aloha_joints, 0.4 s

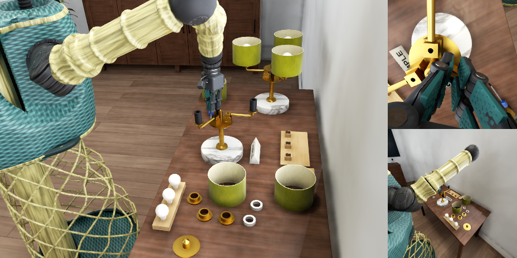R joints 128 44 34 122 -79 -53 -125, 613 -238 226, 0 0 -100, -12 99 0, 10. Torso joints 689. Base. Camera 0 -1370 937, 35 77 -53, 89 -46 -7
[2.242, 0.760, 0.586, 2.137, -1.373, -0.932, -2.188, 0.09, 0.689, 0.000, 0.000, 0.000]

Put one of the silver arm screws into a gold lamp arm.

[2.254, 0.707, 0.552, 2.132, -1.345, -0.885, -1.638, 0.00, 0.688, 0.000, 0.000, 0.000]
